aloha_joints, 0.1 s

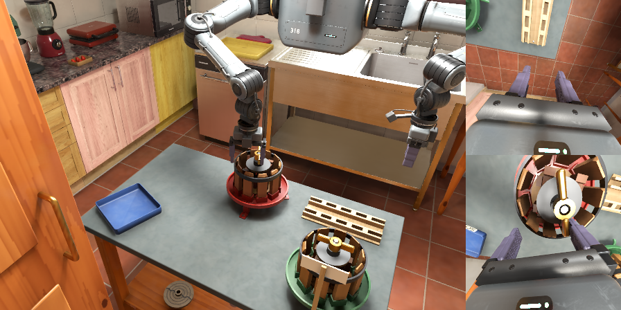R joints 82 17 -107 87 -70 -7 138, 470 -70 1014, 0 0 -100, -38 93 0, 94. L joints 103 85 -118 123 -77 -7 -142, 327 423 1102, 0 0 -100, -100 -1 0, 51. Torso joints 772. Base. Camera 1364 364 1731, -72 -39 -58, -48 88 0
[1.806, 1.477, -2.059, 2.155, -1.348, -0.116, -2.474, 0.54, 1.427, 0.299, -1.862, 1.516, -1.227, -0.120, 2.400, 1.00, 0.772, 0.000, 0.000, 0.000]

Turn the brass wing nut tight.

[1.806, 1.477, -2.059, 2.155, -1.347, -0.116, -2.474, 0.54, 1.430, 0.387, -1.867, 1.545, -1.212, -0.124, 2.342, 1.00, 0.772, 0.000, 0.000, 0.000]
